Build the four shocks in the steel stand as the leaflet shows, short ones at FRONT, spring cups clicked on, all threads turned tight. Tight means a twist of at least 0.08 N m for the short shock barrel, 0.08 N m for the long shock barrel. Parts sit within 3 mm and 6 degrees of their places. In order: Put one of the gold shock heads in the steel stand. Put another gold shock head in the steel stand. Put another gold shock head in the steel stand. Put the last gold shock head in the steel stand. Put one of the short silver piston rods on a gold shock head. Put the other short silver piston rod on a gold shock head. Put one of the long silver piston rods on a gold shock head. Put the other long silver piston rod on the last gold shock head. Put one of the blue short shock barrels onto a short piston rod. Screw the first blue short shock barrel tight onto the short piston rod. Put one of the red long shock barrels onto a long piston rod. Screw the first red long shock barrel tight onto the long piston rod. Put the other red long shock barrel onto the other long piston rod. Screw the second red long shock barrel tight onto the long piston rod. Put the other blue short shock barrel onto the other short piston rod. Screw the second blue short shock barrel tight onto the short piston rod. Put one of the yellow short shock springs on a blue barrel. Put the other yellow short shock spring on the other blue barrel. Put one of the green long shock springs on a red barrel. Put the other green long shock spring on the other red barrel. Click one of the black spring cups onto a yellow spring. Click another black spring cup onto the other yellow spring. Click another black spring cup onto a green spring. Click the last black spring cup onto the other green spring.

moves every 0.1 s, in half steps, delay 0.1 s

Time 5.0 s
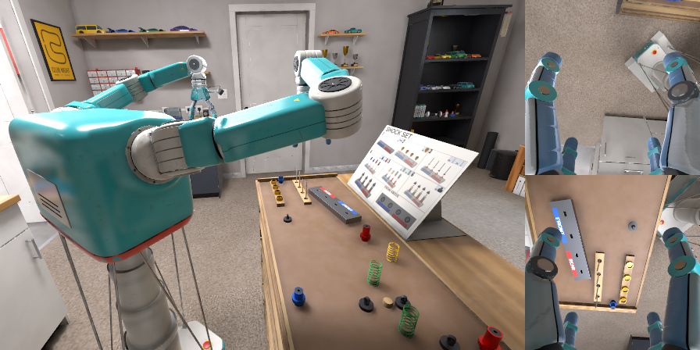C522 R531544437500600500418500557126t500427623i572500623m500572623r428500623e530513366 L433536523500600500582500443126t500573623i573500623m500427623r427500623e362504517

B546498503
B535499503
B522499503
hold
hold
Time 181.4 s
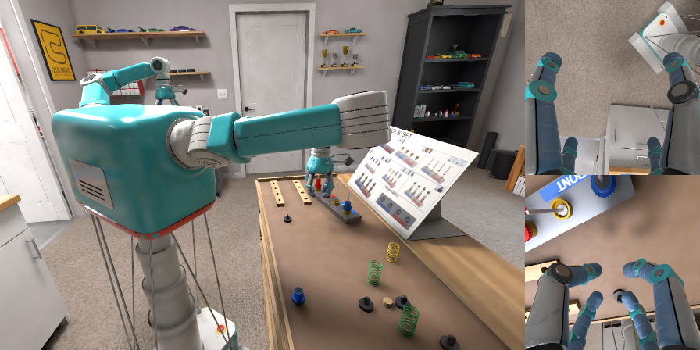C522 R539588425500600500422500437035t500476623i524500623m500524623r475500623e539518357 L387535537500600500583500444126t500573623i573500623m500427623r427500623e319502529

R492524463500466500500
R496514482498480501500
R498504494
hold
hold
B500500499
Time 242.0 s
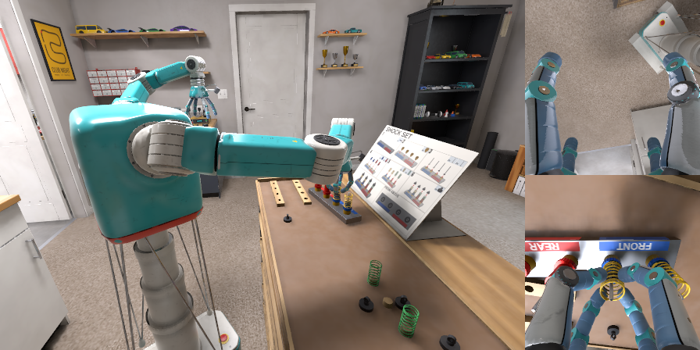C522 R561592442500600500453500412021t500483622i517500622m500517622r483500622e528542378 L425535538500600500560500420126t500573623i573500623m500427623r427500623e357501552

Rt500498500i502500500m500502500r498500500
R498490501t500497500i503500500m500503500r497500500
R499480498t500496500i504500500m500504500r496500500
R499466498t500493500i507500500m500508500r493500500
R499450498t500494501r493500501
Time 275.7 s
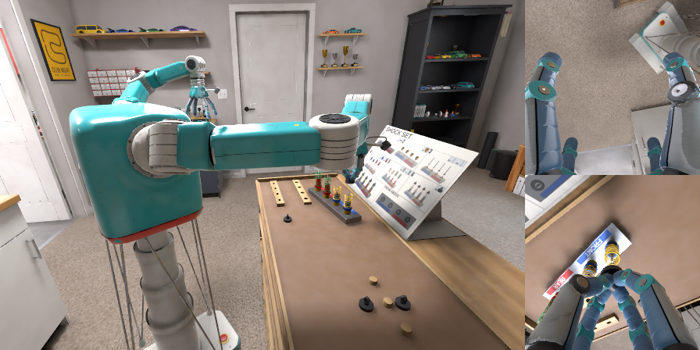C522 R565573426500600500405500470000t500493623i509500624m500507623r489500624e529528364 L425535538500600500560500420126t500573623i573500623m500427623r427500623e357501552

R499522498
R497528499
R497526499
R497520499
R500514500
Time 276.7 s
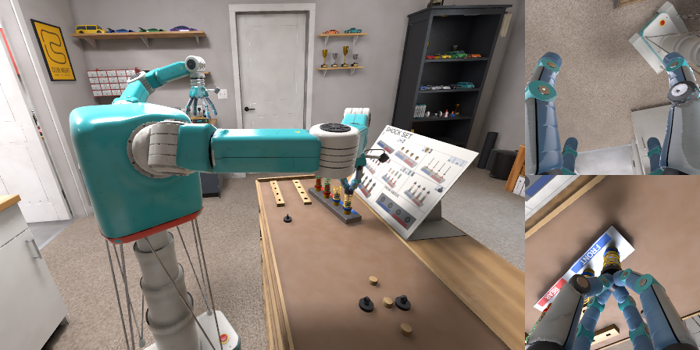C522 R565583426500600500405500470000t500493623i509500624m500507623r489500624e529533364 L425535538500600500560500420126t500573623i573500623m500427623r427500623e357501552

hold
hold
hold
R498504501
R498510501
R497516499
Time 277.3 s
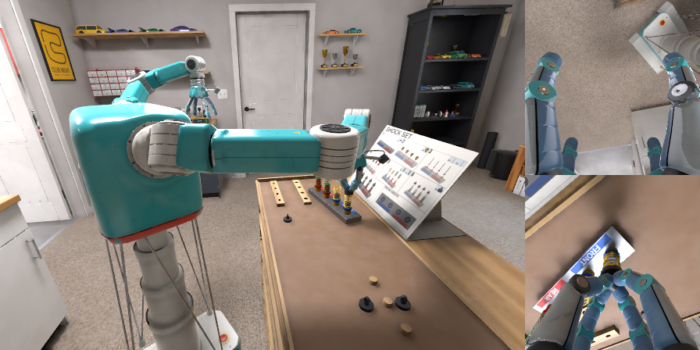C522 R565584426500600500405500470000t500493623i509500624m500507623r489500624e529533364 L425535538500600500560500420126t500573623i573500623m500427623r427500623e357501552

R499522498i478499486m500482489r522499487
R499522498
R501518497m500482488
R501506497
R499496498
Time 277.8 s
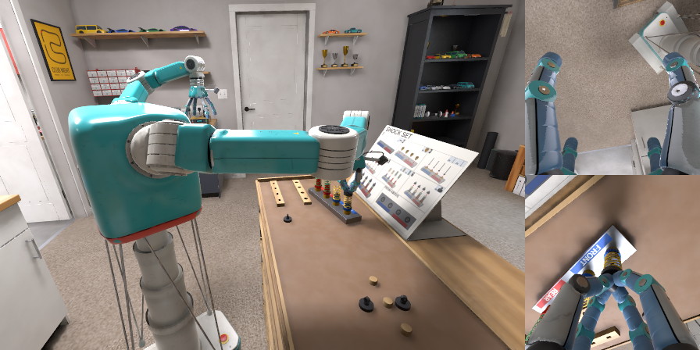C522 R565585427500600500405500470000t500494622i509500624m500506622r490500624e529534364 L424535538500600500560500420126t500573623i573500623m500427623r427500623e357501552

R499494498
hold
hold
R499494498t500506497i488500494m500490495r511500494
R499492498t500499500i499500500m500499500r501500500
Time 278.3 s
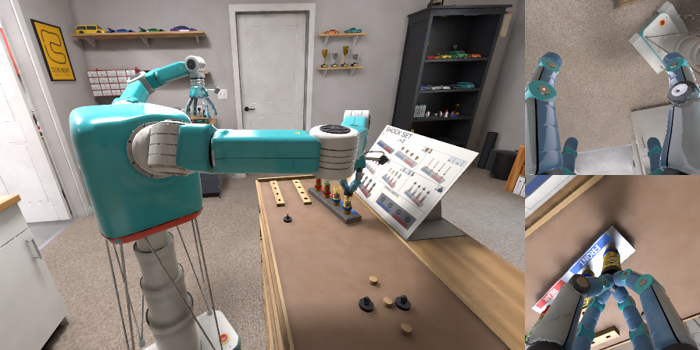C522 R565584426500600500405500470000t500494622i509500624m500507622r490500624e529534364 L425535538500600500560500420126t500573623i573500623m500427623r427500623e357501552

Rt500498500i501500500m500502500r499500500
R498488501t500498500i502500500m500503500r498500500
R498472501t500497499i503500499m500504499r497500499
R500458494t500492500i508500499m500508500r493500499
R500468462500490500500t500487500i512500499m500513500r488500499
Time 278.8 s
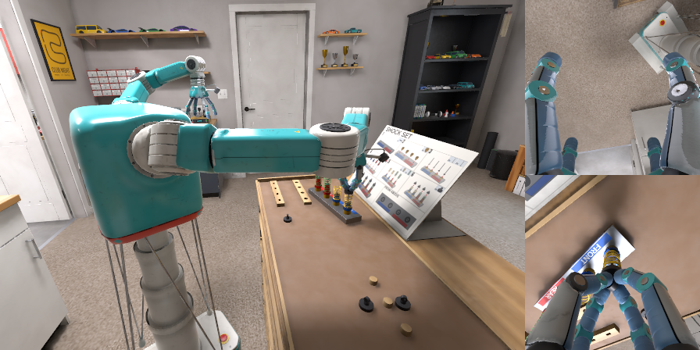C522 R565581426500600500405500470006t500490623i512500624m500510623r487500624e529532364 L425535538500600500560500420126t500573623i573500623m500427623r427500623e357501552

R499488429500482500500r491500500
R501506407500478500500i506500500
R501516403500476500500
R501522403500476500500
R499522401501478502500t500499501
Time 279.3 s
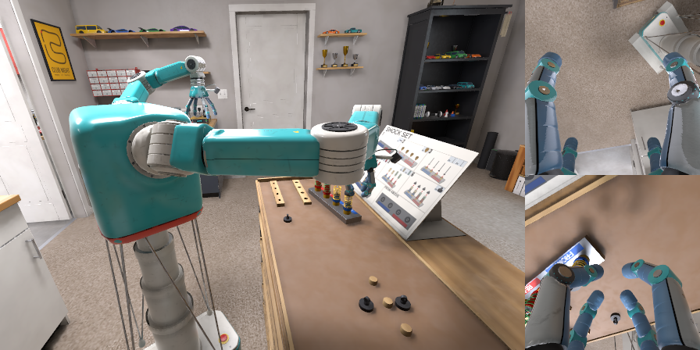C522 R565579408500600500411500455031t500478623i523500623m500522623r477500623e527530347 L425535538500600500560500420126t500573623i573500623m500427623r427500623e357501552

R501522401501478502500
R501522401500478500500m500501500
R501522401500476500500
R501522401500476500500
R501522401500478500500
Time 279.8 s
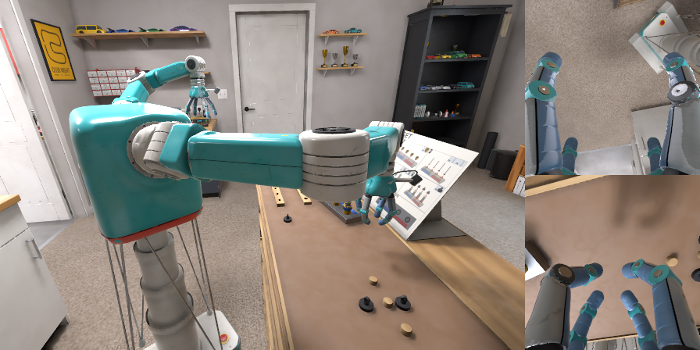C522 R566586382500600500422500437033t500477624i523500623m500523623r477500623e518527328 L425535538500600500560500420126t500573623i573500623m500427623r427500623e357501552

R501522401500478500500
R501522401500478500500
R501522401500476500500
R501522407500476500500
R500522418498478501500
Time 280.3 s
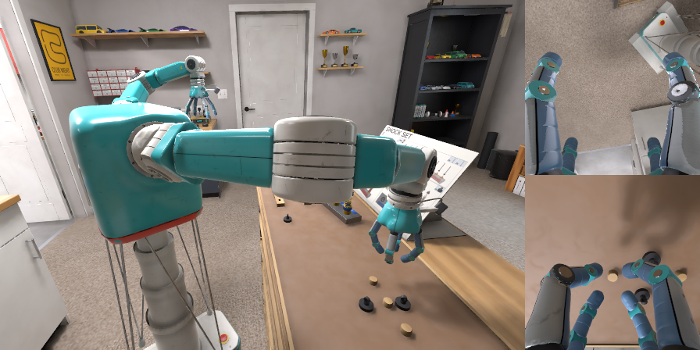C522 R566593355500600500438500422033t500477624i523500623m500523623r477500623e508521315 L425535538500600500560500420126t500573623i573500623m500427623r427500623e357501552

R499522441498478501500
R501522464500478500500
R501514483500486500500
hold
hold
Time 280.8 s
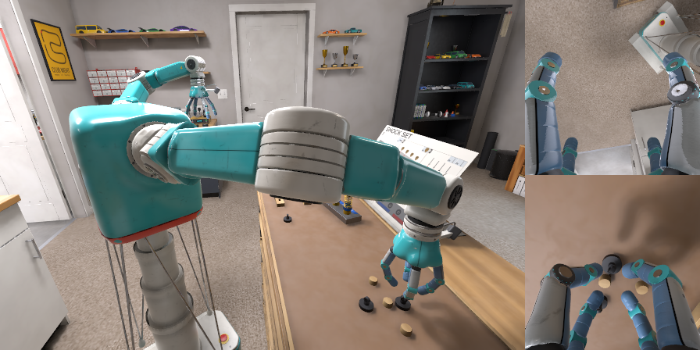C522 R566599341500600500453500412033t500477624i523500623m500523623r477500623e505520312 L425535538500600500560500420126t500573623i573500623m500427623r427500623e357501552

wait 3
R500498500
hold
hold
R498518501500486500500
R498536501500476500500
R500538500500482500500
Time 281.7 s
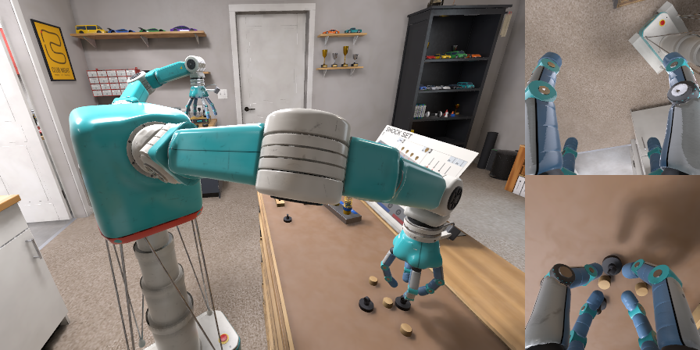C522 R566600342500600500457500410033t500477624i523500623m500523623r477500623e506521313 L425535538500600500560500420126t500573623i573500623m500427623r427500623e357501552

R500528500
R498514501
hold
hold
Rt500506500i495500500m500496500r505500500
hold
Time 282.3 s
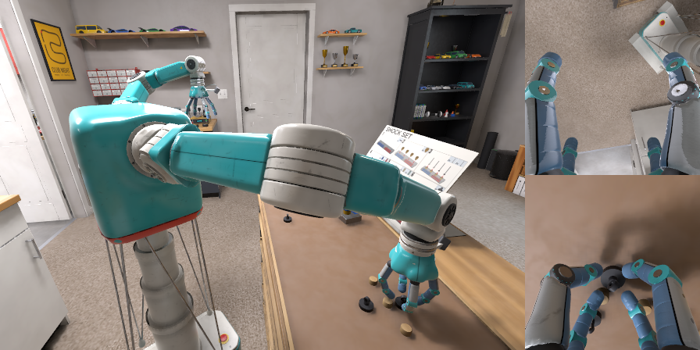C522 R566607342500600500464500407033t500477624i523500623m500523623r477500623e507524313 L425535538500600500560500420126t500573623i573500623m500427623r427500623e357501552

Rt500506500i494500500m500496501r506500500
Rt500506499i494500499m500495500r506500499
Rt500506500i494500500m500495500r506500500
Rt500505500i495500500m500494500r505500500
Rt500505500i495500500m500495500r505500500
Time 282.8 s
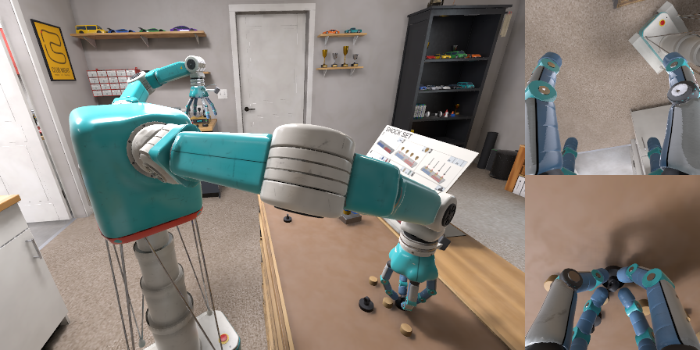C522 R566607342500600500464500407018t500486623i515500623m500517623r485500623e507524313 L425535538500600500560500420126t500573623i573500623m500427623r427500623e357501552

Rt500506500i494500500m500494500r506500500
Rt500505500i494500500m500494500r506500500
Rt500505500i499500500m500494500r501500500
Rt500501500i500500499m500494500r500500499
R499498498t500504498i492500496m500495497r508500496
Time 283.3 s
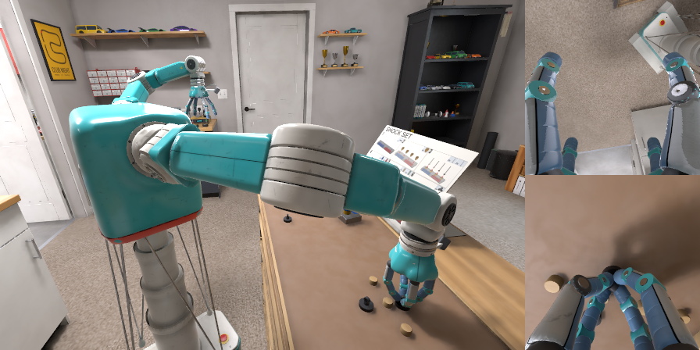C522 R566607342500600500464500407004t500493624i511500625m500510624r489500625e507524313 L425535538500600500560500420126t500573623i573500623m500427623r427500623e357501552

Rt500509494i484500492m500488492r516500492
Rt500514491i478500487m500482487r522500487
R500488500t500514491i477500486m500480487r523500486
R500468500
R497454518502506499500m500482488
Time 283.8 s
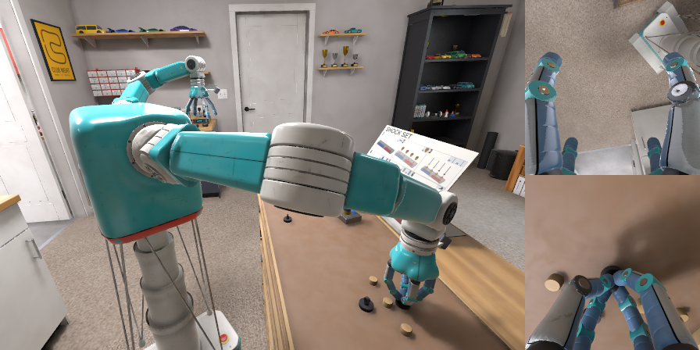C522 R566605342500600500464499407000t500495623i510500624m500508623r490500624e507524313 L425535538500600500560500420126t500573623i573500623m500427623r427500623e357501552

R496450550500516500500
R494454578500522500500
R494462595500524500500
R493468599500524500500
R492468604500524500500e535512541
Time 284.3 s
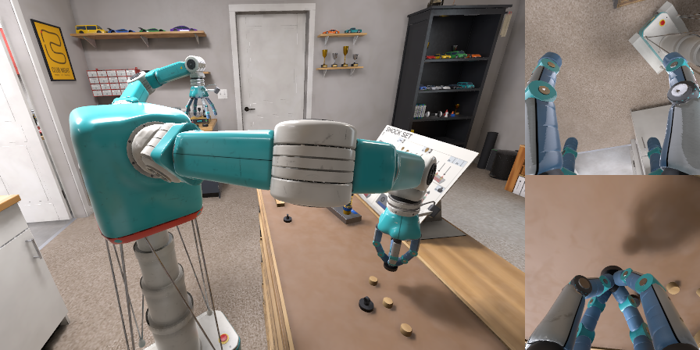C522 R565594359500600500449500414000t500495623i510500624m500508623r490500624e509522316 L425535538500600500560500420126t500573623i573500623m500427623r427500623e357501552

R492466602500524500500e537512547
R492466604500522500500e535518549
R493468599500522500500e538524557
R493468599500524500500e535516562
R492468602500524500500e535514568
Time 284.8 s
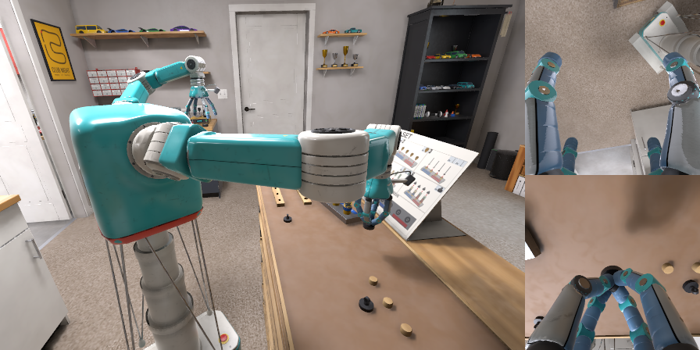C522 R564586387500600500432500427000t500494623i510500624m500508623r490500624e519527328 L425535538500600500560500420126t500573623i573500623m500427623r427500623e357501552

R492466602499524498500
R492468602499524498500
R492468602502524499500
R491468600502524499500
R491468600500524500500
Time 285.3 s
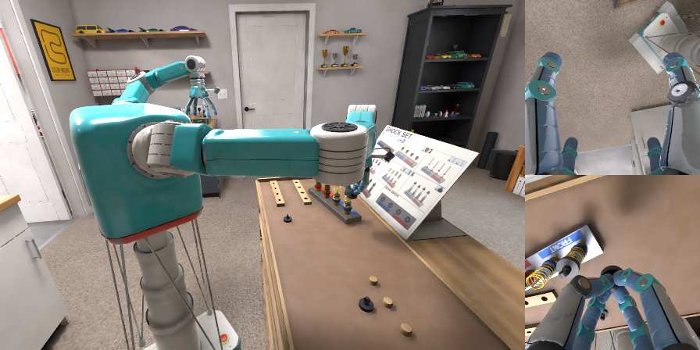C522 R562578415500600500417500444000t500494623i510500624m500508623r490500624e527530349 L425535538500600500560500420126t500573623i573500623m500427623r427500623e357501552

R491470600500524500500i478499486m500483489r522499486
R492474596499522498500
R492484578499522498500
R495498554502524499500
R497504528502518499500
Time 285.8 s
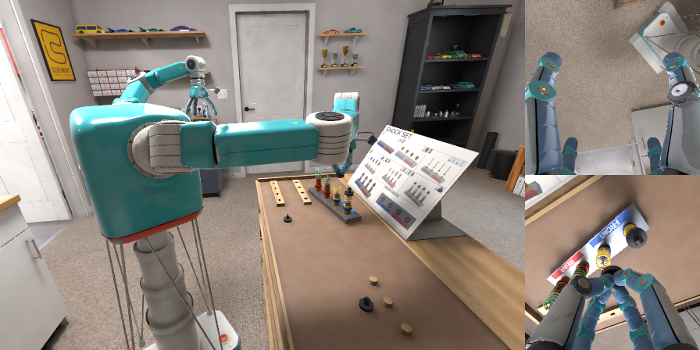C522 R560573439500600499407500464000t500494623i510500624m500508623r490500624e529529374 L425535538500600500560500420126t500573623i573500623m500427623r427500623e357501552

hold
R498496501
Ri478499486r522499486
R500498500500500500500i478499486r522499486
R499498498i478499486r522499486
R497500499i478499486r522499486
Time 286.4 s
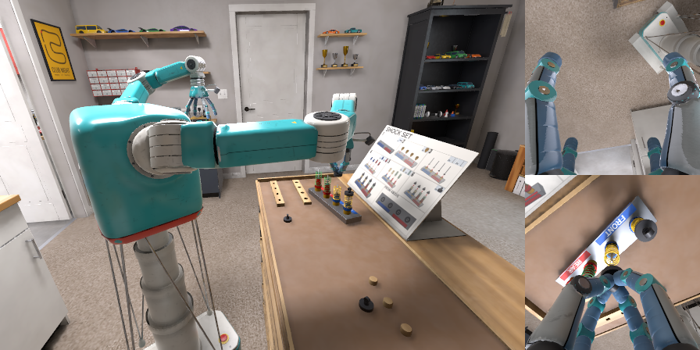C522 R560574442500600500405500469000t500494623i510500624m500508623r490500624e529529377 L425535538500600500560500420126t500573623i573500623m500427623r427500623e357501552

R500506500i478499486r522499486
R500518500i478498486r522498486
R500526500i478498486r522498486
R497528499i478498486r522498486
R497524499i478498486r522498486
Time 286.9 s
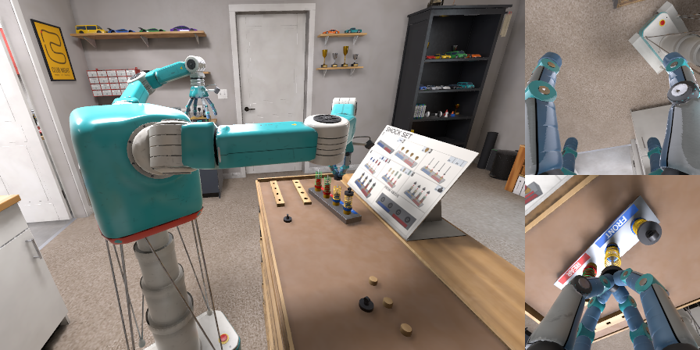C522 R560577442500600500405500469000t500494623i510500624m500508623r490500624e529531377 L425535538500600500560500420126t500573623i573500623m500427623r427500623e357501552

R497516499i478498486r522498486
R499510498i478498486r522498486
R499506498i478498486r522498486
R499504498i478498486m500483490r522498486
R498502501i478498486r522498486
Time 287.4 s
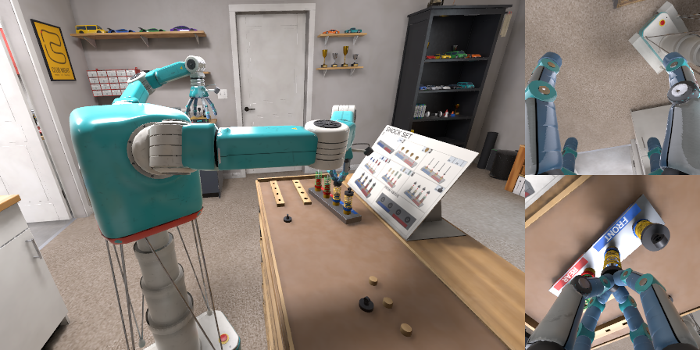C522 R560582442500600500405500469000t500494623i510500624m500508623r490500624e529533377 L425535538500600500560500420126t500573623i573500623m500427623r427500623e357501552

R498502501i478498486r522498486
R499502498i478498486r522498486
Ri478498486r522498486
Ri478498486r522498486
Ri478498486r522498486
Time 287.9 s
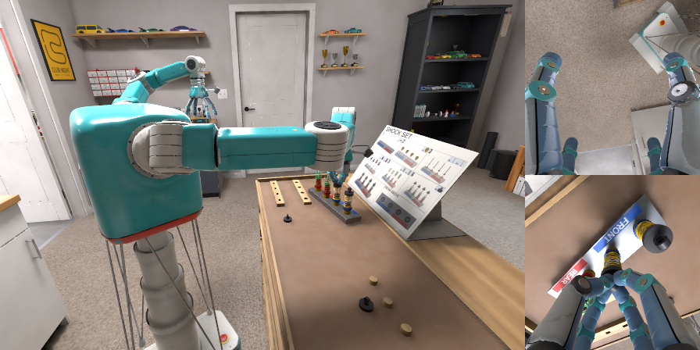C522 R560584442500600500405500469000t500494623i510500624m500508623r490500624e529534377 L425535538500600500560500420126t500573623i573500623m500427623r427500623e357501552

Ri478498486r523498486
Ri478498486r523498486
Ri478498486r523498486
R497496499i478498486r523498485
Ri478498486r523498485
Ri478498486r523498485
R499496498i477498486r523498485
Ri477498486r523498485
Ri477497485m500484490r523497485
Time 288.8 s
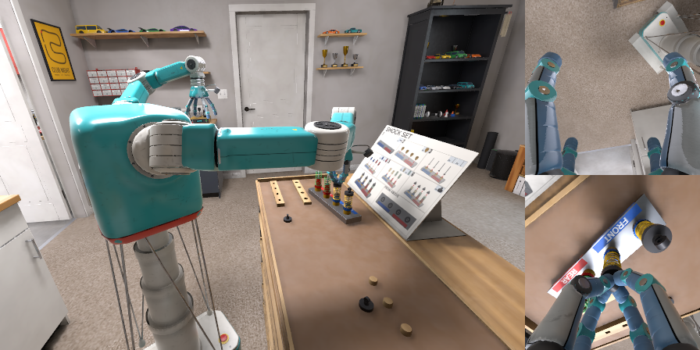C522 R560583442500600500405500469000t500494623i510500624m500508623r490500624e529534377 L425535538500600500560500420126t500573623i573500623m500427623r427500623e357501552

R497504499i477497485r523497485
R497510499i477497485r523497485
R497516499i477497485r523497485
R499522498i477497485r523497485
R499522498i478497485r523497485
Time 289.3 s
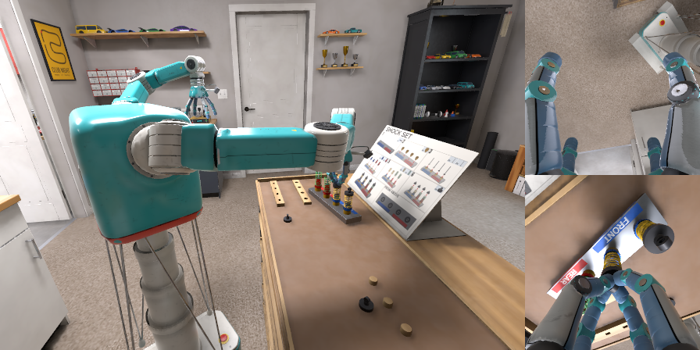C522 R560585442500600500405500469000t500495623i510500624m500507622r490500624e529535377 L424535538500600500560500420126t500573623i573500623m500427623r427500623e357501552

R499518498i478497485m500485491r523497485
R501506497i478500486m500482489r522500486
R499494498
R499492498
hold
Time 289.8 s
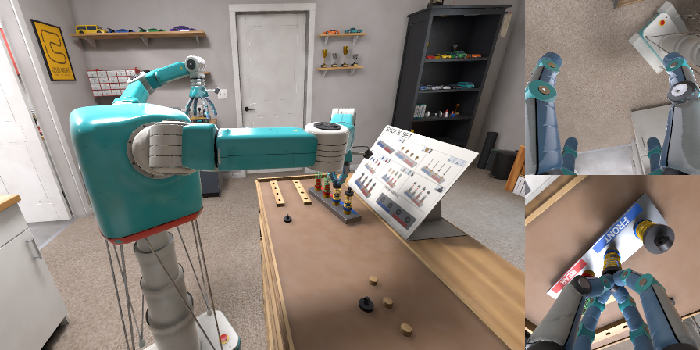C522 R560584442500600500405500469000t500495623i510500624m500507622r490500624e529534377 L425535538500600500560500420126t500573623i573500623m500427623r427500623e357501552

hold
hold
hold
Rt500507496i488500494m500491495r512500494
R497494499t500501500i499500500m500499500r501500500
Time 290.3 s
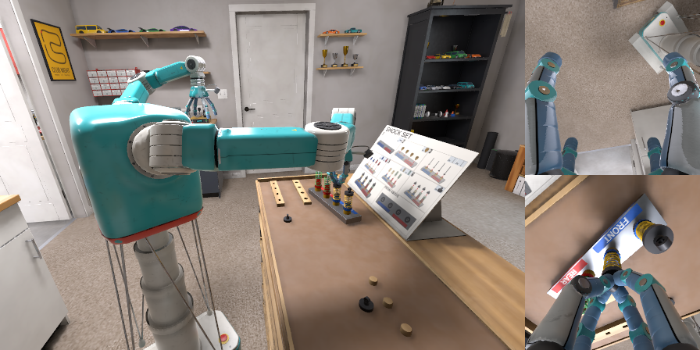C522 R560584442500600500405500469000t500495623i510500624m500507622r490500624e529534377 L425535538500600500560500420126t500573623i573500623m500427623r427500623e357501552

R497492499t500499500i501500500m500502500r499500500
R499488498t500497500i502500500m500503500r498500500
R499472498t500497499i503500499m500503499r497500499
R497456492t500491500i507500499m500508500r493500499
R494464462500492500500t500486500i512500499m500514500r488500499
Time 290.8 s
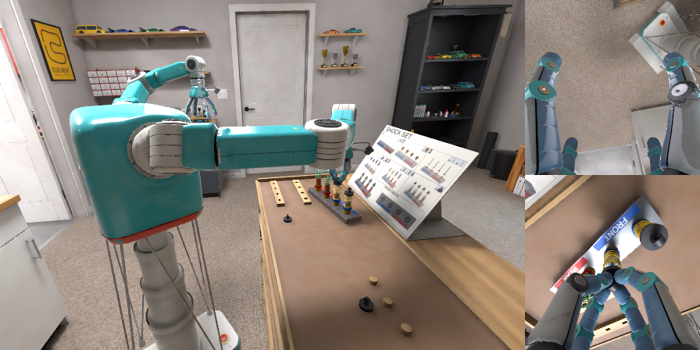C522 R560580442500600500405500469007t500491623i513500624m500510623r487500624e529533377 L425535538500600500560500420126t500573623i573500623m500427623r427500623e357501552

R490484427500484500500i510500499m500512500r490500499
R487502403500480500500i506500500r494500500
R485512398500480500500m500503501
R484518396501480502500t500499500
R485520398501478502500
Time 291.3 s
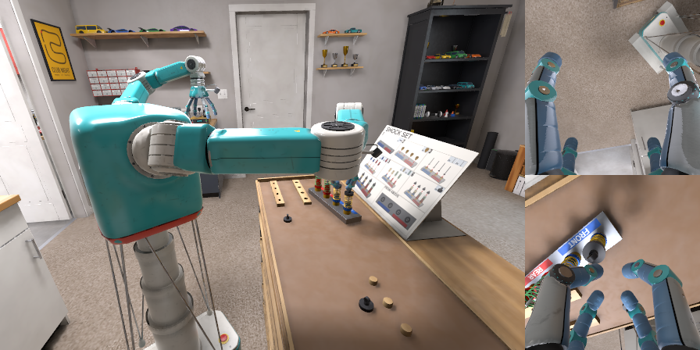C522 R557579420501600500411500455032t500477623i523500623m500523623r477500623e529531357 L425535538500600500560500420126t500573623i573500623m500427623r427500623e357501552

R487520397500478500500
R487520397500480500500
R487518397501480502500
R486520395499480503500
R485520398498480501500
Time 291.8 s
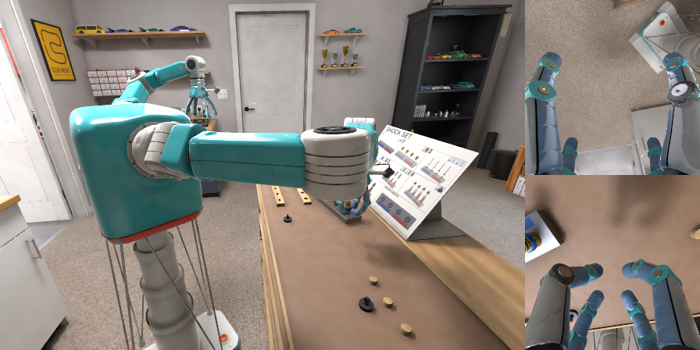C522 R554585392500600500421500438033t500477623i523500623m500523624r477500623e520527331 L425535538500600500560500420126t500573623i573500623m500427623r427500623e357501552

R485520398500480500500
R487520397500480500500
R486520395500480500500
R486520395500478500500
R485520399500480500500
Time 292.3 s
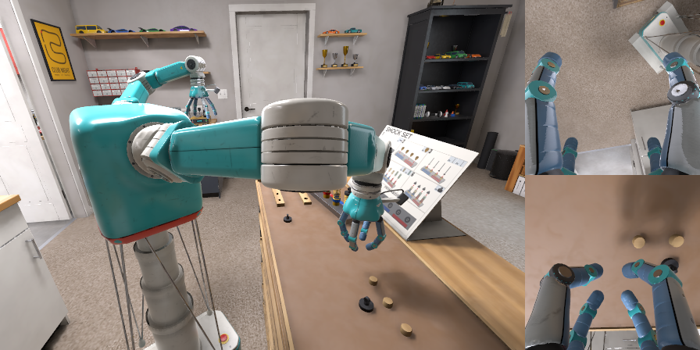C522 R550591364500600500435500424033t500477623i523500623m500523624r477500623e506517314 L425535538500600500560500420126t500573623i573500623m500427623r427500623e357501552

R485518404500480500500
R487518411501480502500
R491522434500478500500
R495524460500480500500
R498514482500488500500
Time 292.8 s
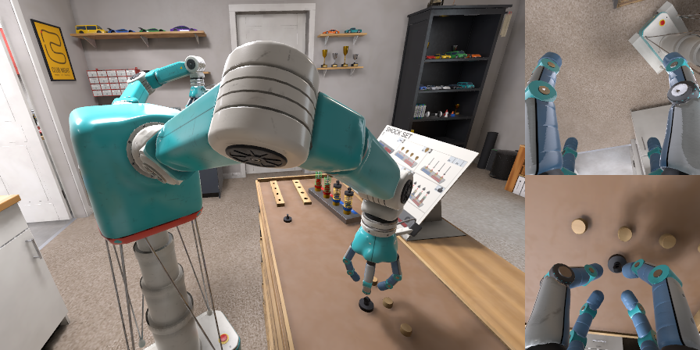C522 R547597342500600500451500413033t500477623i523500623m500523624r477500623e496506308 L425535538500600500560500420126t500573623i573500623m500427623r427500623e357501552

hold
R497498499
hold
R498498501500506500500
R498504501500536500500
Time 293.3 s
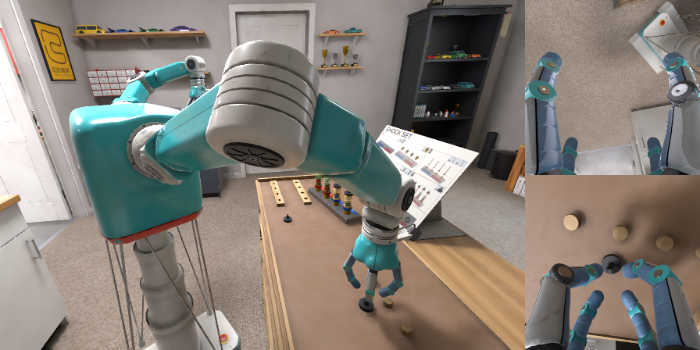C522 R547599341500600500453500412033t500477623i523500623m500523624r477500623e495506308 L425535538500600500560500420126t500573623i573500623m500427623r427500623e357501552

R499512503500570500500
R501520502500586500500
R500524500500582500500
R498526501500552500500
R498526501
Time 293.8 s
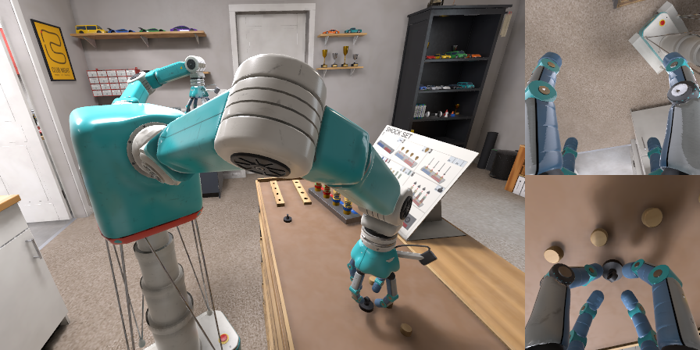C522 R547604341500600500410500456033t500477623i523500623m500523624r477500623e497509308 L425535538500600500560500420126t500573623i573500623m500427623r427500623e357501552

R499514498
hold
R498498501
R498498501
hold
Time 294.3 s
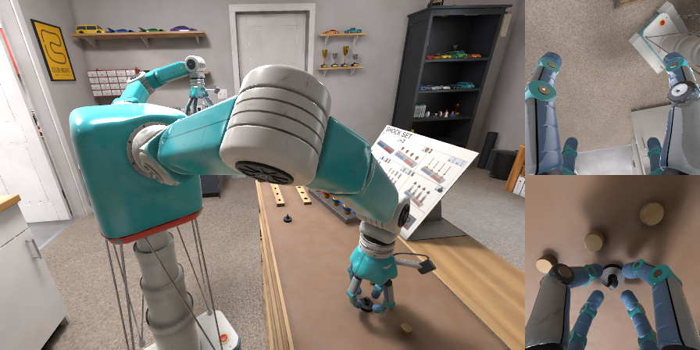C522 R547607342500600500409500458033t500477623i523500623m500523624r477500623e498511309 L425535538500600500560500420126t500573623i573500623m500427623r427500623e357501552

hold
Rt500505500i494500500m500494500r506500500
hold
Rt500505500i494500500m500494500r506500500
Rt500505500i494500500m500494500r506500500
Rt500505500i494500500m500494500r506500500
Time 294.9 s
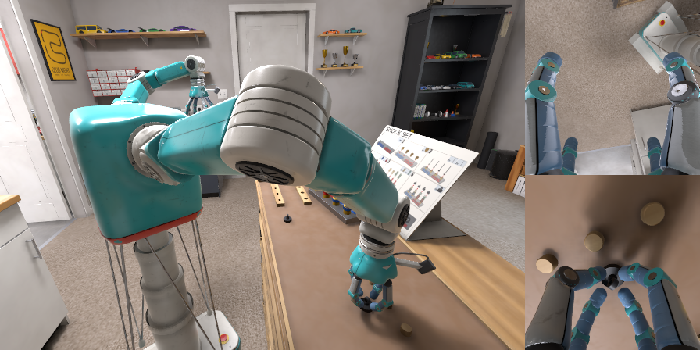C522 R547607342500600500409500458022t500482623i518500624m500517624r482500624e498511309 L425535538500600500560500420126t500573623i573500623m500427623r427500623e357501552

Rt500505500i494500499m500494499r506500499
Rt500505500i494500499m500493499r507500499
Rt500505500i494500500m500494500r506500500
Rt500505500i499500500m500495500r501500500
Rt500505500i500500499m500494500r500500499
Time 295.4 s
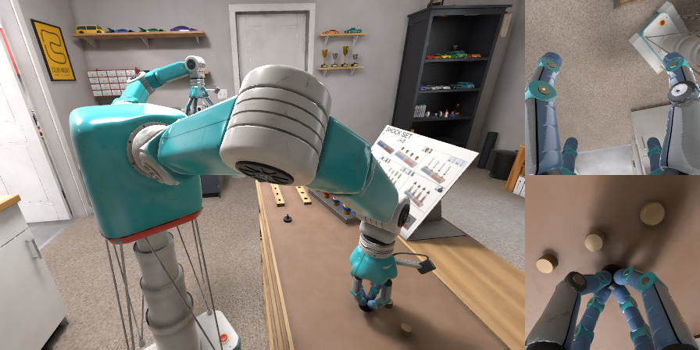C522 R547607342500600500409500458006t500490623i512500624m500509624r489500624e498511309 L425535538500600500560500420126t500573623i573500623m500427623r427500623e357501552

Rt500503499i498500498m500497499r503500498
Rt500505497i488500495m500491495r512500495
Rt500510493i481500490m500484489r519500490
Rt500513491i478500487m500479486r522500487
R500488500m500480486
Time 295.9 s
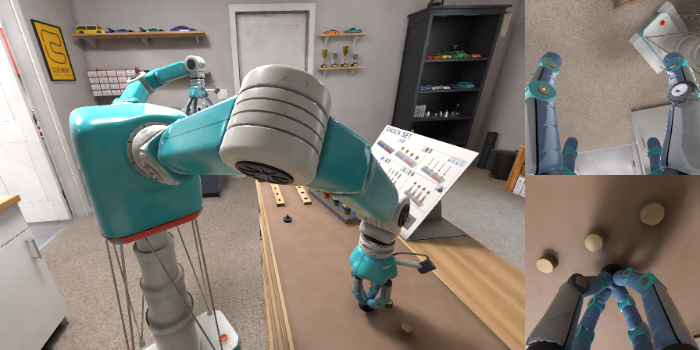C522 R547607342500600500409500458001t500492623i510500623m500507623r490500624e498511309 L425535538500600500560500420126t500573623i573500623m500427623r427500623e357501552

R500470500
R502456518
R504452549500502500500
R506456580500504500500
R507462597500504500500
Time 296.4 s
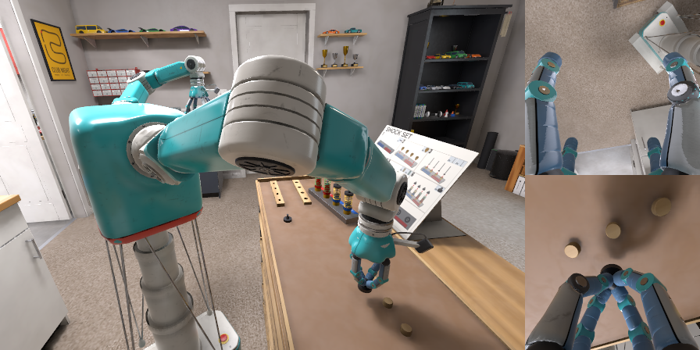C522 R547598349500600500409500459001t500493623i510500623m500507623r490500623e498509309 L425535538500600500560500420126t500573623i573500623m500427623r427500623e357501552

R508466605500504500500
R508468607e549544534
R508468605500504500500
R506468606
R506470606500502500500
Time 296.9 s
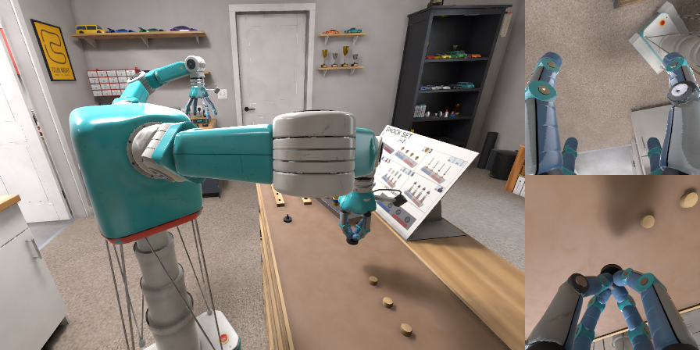C522 R549589377500600500407500462001t500493622i510500623m500507623r490500623e509520317 L425535538500600500560500420126t500573623i573500623m500427623r427500623e357501552

R508468605500504500500
R508468607
R506468608500502500500
R506468606499504498500
R506468606
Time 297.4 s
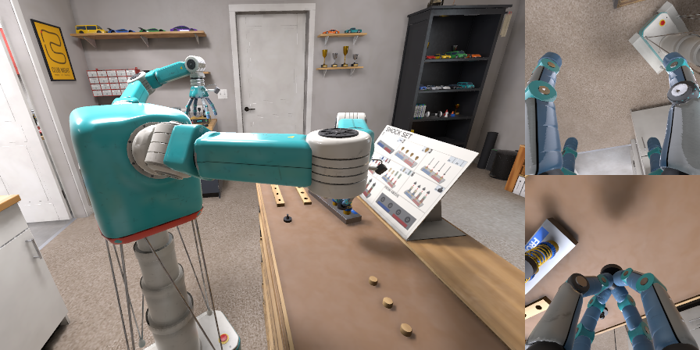C522 R552582406499600500406499465001t500493622i510500623m500507623r490500623e523530337 L425535538500600500560500420126t500573623i573500623m500427623r427500623e357501552

R505468604502504499500
R505468604
R507470603500502500500
R505470604499504498500
R505468604
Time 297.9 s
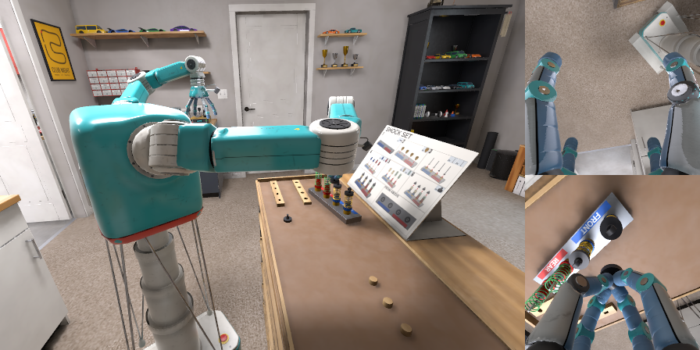C522 R554574434499600500405499468001t500493622i510500623m500507623r490500623e529531365 L425535538500600500560500420126t500573623i573500623m500427623r427500623e357501552

R506470599499502498500
R504480581500504500500
R503494558502504499500
R502502531i480500488
R499502511
